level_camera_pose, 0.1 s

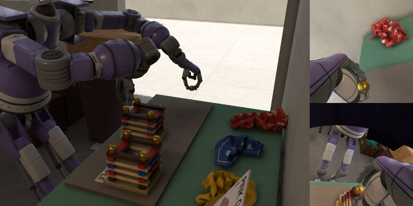R -100 447 1072, 0 100 0, -62 0 79, 33, tips 15 23 125, 24 70 126, 6 71 125, -10 41 66. L 174 528 1428, 0 100 0, -100 0 -8, 18, tips 15 -31 124, 24 -65 125, 7 -63 125, -10 -41 59. Base. Camera 634, 0 39 92, 100 -1 0
R475612518500600500438500579033t500500500i500500500m500500500r500500500 L543632607500600500400500492018t500500500i500500500m500500500r500500500 B500500500

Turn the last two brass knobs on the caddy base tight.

R475612522500600500422500562033t500501500 L537623596500600500400500503004t501484495i498508498m499508497r500499498
